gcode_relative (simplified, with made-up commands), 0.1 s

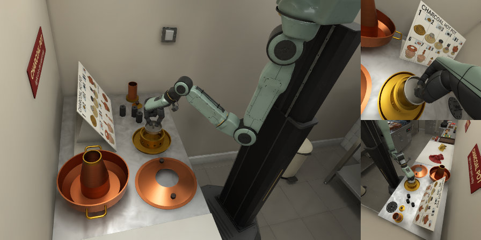R 391 -304 124, -4 3 -100, 76 -64 -5, 2, tips 19 41 148, 22 70 150, 8 54 76, -13 52 68. Camera 824 536 942, -44 -63 -63, -87 47 14

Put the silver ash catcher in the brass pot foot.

G91 G1 X0.0 Y0.4 Z-3.7 A0.0 B0.0 C0.0 S0.2
